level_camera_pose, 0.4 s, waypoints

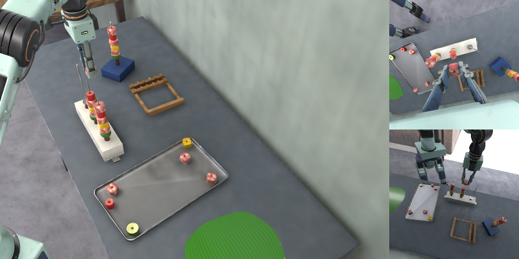R -317 762 965, 0 100 -1, -51 1 86, 28. Base. Camera 1042, 0 73 68, 100 -1 0
R421690491500600499449501586028 B500500500

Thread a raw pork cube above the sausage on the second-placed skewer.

R417692489499600499449500586024
